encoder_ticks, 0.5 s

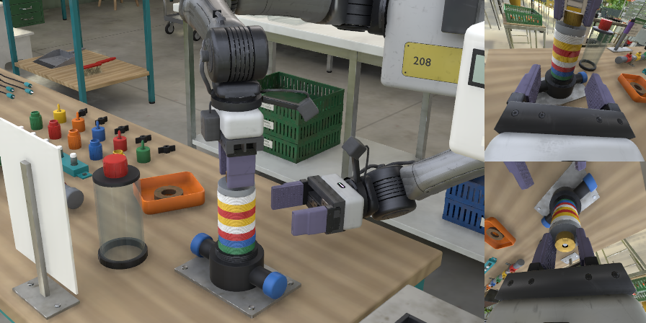R joints 101 27 -104 73 102 -85 89, 638 -179 185, 0 0 -100, 72 69 0, 36. L joints 90 7 -126 96 -32 -58 -46, 574 -123 108, 75 -66 0, -66 -75 0, 74. Torso joints 282. Base. Camera 1366 242 582, -79 -45 -41, -49 87 0
3201,2360,865,2874,3211,1082,3065,36,3069,2126,614,3136,1688,1391,1525,74,282,0,0,2048

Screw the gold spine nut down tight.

3178,2364,905,2875,3183,1060,2356,36,3069,2126,614,3135,1687,1391,1525,74,283,0,0,2048
